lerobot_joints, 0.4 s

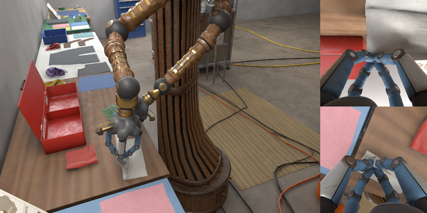R joints -20 -58 68 104 41 -77 -162, -32 -764 967, -11 -16 -98, -48 87 -9, 4, tips 0 -12 176, 11 3 174, -1 11 175, -10 0 173. L joints -73 61 -115 46 52 5 -16, -177 -601 961, -56 -63 -54, 78 -18 -60, 3, tips 0 12 175, 10 2 174, -2 -10 174, -12 1 175. Torso joints 622. Base. Camera 443 -1317 1599, -41 76 -51, 89 45 -3
{"right_j1.pos": -19.7, "right_j2.pos": -57.6, "right_j3.pos": 67.5, "right_j4.pos": 104.2, "right_j5.pos": 40.8, "right_j6.pos": -77.5, "right_j7.pos": -162.0, "right_grip.pos": 2, "right_thumb_x.pos": 0.0, "right_thumb_y.pos": -12.0, "right_thumb_z.pos": 175.7, "right_index_x.pos": 11.0, "right_index_y.pos": 2.7, "right_index_z.pos": 174.5, "right_middle_x.pos": -1.0, "right_middle_y.pos": 11.4, "right_middle_z.pos": 174.8, "right_ring_x.pos": -9.9, "right_ring_y.pos": -0.5, "right_ring_z.pos": 173.3, "left_j1.pos": -73.5, "left_j2.pos": 60.9, "left_j3.pos": -114.5, "left_j4.pos": 46.1, "left_j5.pos": 51.8, "left_j6.pos": 5.1, "left_j7.pos": -15.5, "left_grip.pos": 1, "left_thumb_x.pos": 0.0, "left_thumb_y.pos": 12.5, "left_thumb_z.pos": 175.4, "left_index_x.pos": 10.2, "left_index_y.pos": 2.0, "left_index_z.pos": 173.9, "left_middle_x.pos": -1.7, "left_middle_y.pos": -9.9, "left_middle_z.pos": 174.1, "left_ring_x.pos": -12.2, "left_ring_y.pos": 0.9, "left_ring_z.pos": 175.1, "t1.pos": 621.8, "forward.pos": 0.0, "left.pos": 0.0, "turn_left.pos": 0.0}

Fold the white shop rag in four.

{"right_j1.pos": -20.3, "right_j2.pos": -57.1, "right_j3.pos": 68.5, "right_j4.pos": 101.1, "right_j5.pos": 42.4, "right_j6.pos": -76.0, "right_j7.pos": -164.7, "right_grip.pos": 0, "right_thumb_x.pos": 0.0, "right_thumb_y.pos": -4.5, "right_thumb_z.pos": 171.4, "right_index_x.pos": -1.1, "right_index_y.pos": 0.1, "right_index_z.pos": 167.2, "right_middle_x.pos": -0.4, "right_middle_y.pos": -1.5, "right_middle_z.pos": 166.9, "right_ring_x.pos": 0.1, "right_ring_y.pos": -0.3, "right_ring_z.pos": 167.2, "left_j1.pos": -79.1, "left_j2.pos": 62.9, "left_j3.pos": -121.1, "left_j4.pos": 40.1, "left_j5.pos": 54.3, "left_j6.pos": 7.9, "left_j7.pos": -8.8, "left_grip.pos": 0, "left_thumb_x.pos": 0.0, "left_thumb_y.pos": 5.2, "left_thumb_z.pos": 171.2, "left_index_x.pos": 0.6, "left_index_y.pos": 0.4, "left_index_z.pos": 167.3, "left_middle_x.pos": 0.0, "left_middle_y.pos": 0.9, "left_middle_z.pos": 167.3, "left_ring_x.pos": 0.5, "left_ring_y.pos": -0.2, "left_ring_z.pos": 167.0, "t1.pos": 622.2, "forward.pos": 0.0, "left.pos": 0.0, "turn_left.pos": 0.0}
